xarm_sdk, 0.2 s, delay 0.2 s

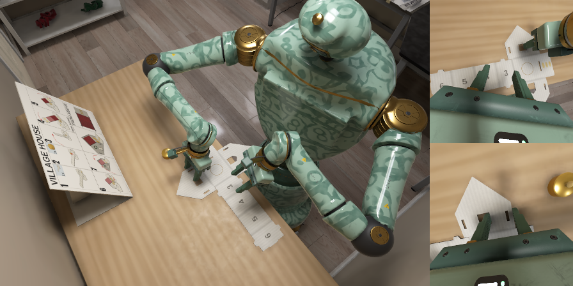R 447 -198 14, 24 -7 -97, -28 -96 0, 47. L 409 -33 103, 45 -36 -82, -63 -78 0, 50. Base. Camera 735 143 931, -40 -33 -85, -63 78 0
right.set_servo_cartesian([446.8, -198.3, 14.1, -179.9, -14.4, -16.2])
right.set_gripper_position(362)
left.set_servo_cartesian([408.6, -32.8, 103.3, -179.7, -34.8, -39.3])
left.set_gripper_position(386)
base.move(0.0, 0.0, 0.0)

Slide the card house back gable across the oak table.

right.set_servo_cartesian([487.4, -202.0, 14.2, -179.4, -14.3, -15.8])
right.set_gripper_position(316)
left.set_servo_cartesian([408.9, -32.7, 103.2, -179.7, -34.8, -39.3])
base.move(0.0, 0.1, 0.0)
